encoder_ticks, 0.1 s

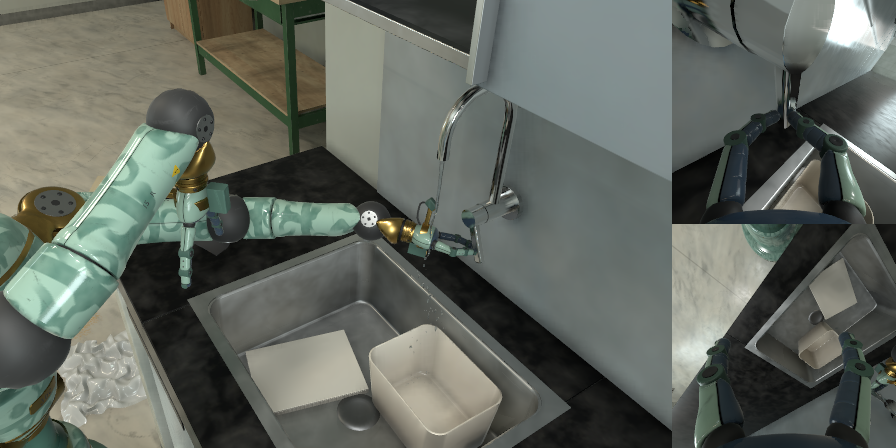R joints 127 2 -74 68 115 -115 -14, 353 59 467, 0 0 -100, 0 100 0, 83, tips 0 -50 96, 0 49 97. L joints 74 40 -50 44 102 -14 61, 678 348 302, 99 -10 -10, -8 -97 23, 5, tips 0 8 97, 0 -8 98. Torso joints 334. Camera 628 -431 912, -18 78 -60, 97 22 0
3493,2071,1201,2820,3361,738,1888,83,0,-50,96,0,49,97,2895,2505,1475,2545,3212,1888,2746,5,0,8,97,0,-8,98,334

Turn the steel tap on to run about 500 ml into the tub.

3493,2070,1201,2819,3360,738,1887,83,0,-49,96,0,49,97,2909,2478,1482,2510,3225,1881,2781,0,0,6,96,0,-5,97,334
